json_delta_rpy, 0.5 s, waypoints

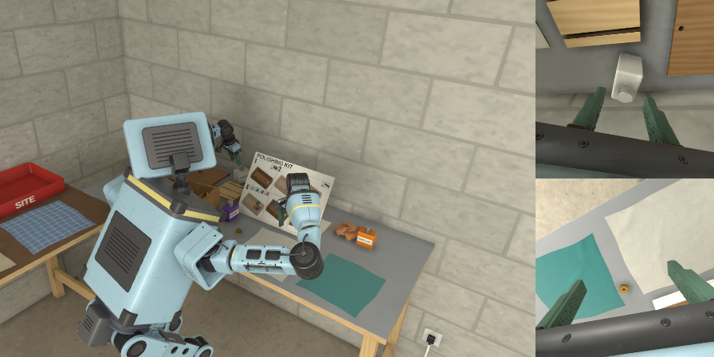R 411 -329 193, 0 0 -100, 1 100 0, 110. L 714 336 138, 33 -5 -94, 13 99 0, 51. Base. Camera -645 -1161 1137, 64 60 -48, 70 -71 6

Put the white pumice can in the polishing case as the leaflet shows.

{"right": {"position": {"x": 0.0, "y": 0.0, "z": -0.2}}, "left": {"position": {"x": 32.3, "y": 0.5, "z": -27.9}, "rotation": {"roll": 0.3, "pitch": -0.3, "yaw": 0.5}, "grip": 0.48}, "base": {"forward": -0.1, "left": -0.2, "turn_left": 0.0}}
